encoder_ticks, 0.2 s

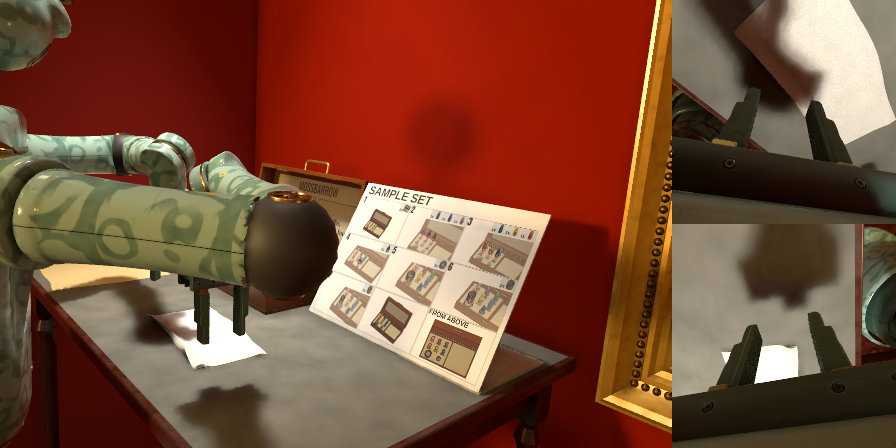R joints 99 51 -85 134 -128 113 -49, 384 -183 894, 0 0 -100, -100 -9 0, 46. L joints 102 28 -87 124 -127 114 100, 393 72 905, 0 0 -100, 66 -75 0, 46. Torso joints 224. Base. Camera 86 -869 1200, 57 80 -19, 82 -57 5
3176,2627,1077,3576,591,3338,1489,46,3214,2365,1062,3454,608,3340,3181,46,224,0,0,2048

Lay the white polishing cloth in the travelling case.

3184,2652,1076,3575,598,3340,1463,46,3225,2357,1057,3436,620,3333,3125,46,224,0,0,2048
